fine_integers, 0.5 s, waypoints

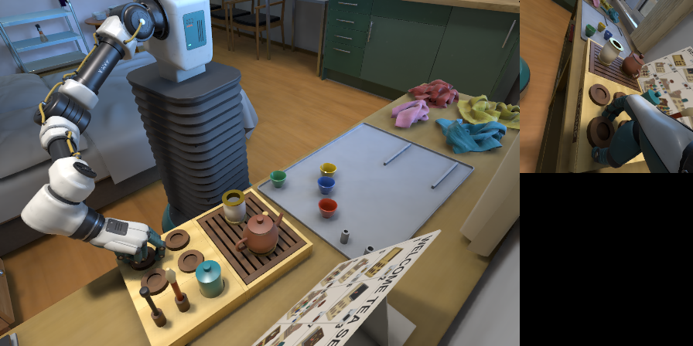R 431 -536 54, 1 0 -100, 64 77 0, 55, tips 15 11 124, 25 81 125, 6 81 125, -10 43 56, -22 42 51. Base. Camera 925 -660 631, -51 58 -63, 77 64 -4
43141,-53600,5434,10664,29470,4,5501,1536,1108,12432,2464,8076,12540,631,8143,12530,-993,4260,5563,-2179,4152,5078,0,0,0

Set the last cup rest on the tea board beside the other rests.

43295,-53472,6034,10684,29518,38,6364,1532,699,12434,2450,8613,12540,629,8378,12538,-1005,4282,5540,-2121,4111,5118,-5,-7,-4
